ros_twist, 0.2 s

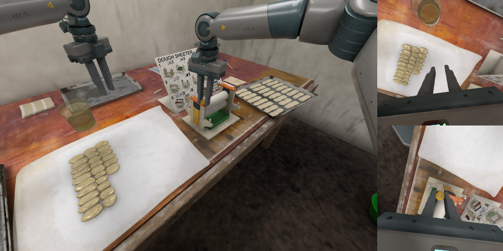R 662 -62 177, -1 0 -100, 62 79 0, 24. L 649 310 238, 0 0 -100, 94 -34 0, 29. Base. Head 0 42. Camera 140 1 516, 74 0 -67, 0 -100 0

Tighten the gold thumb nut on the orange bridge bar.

right_twist: {linear: {x: 0.000, y: 0.000, z: 0.000}, angular: {x: 0.00, y: -0.01, z: -2.12}}
right_gripper: {position: 0.000}
left_twist: {linear: {x: 0.000, y: 0.000, z: 0.000}, angular: {x: 0.00, y: 0.00, z: 0.00}}
left_gripper: {position: 0.029}
cmd_vel: {linear: {x: 0.000, y: 0.000}, angular: {z: 0.00}}
head: {pan: 0.00, tilt: 0.00}
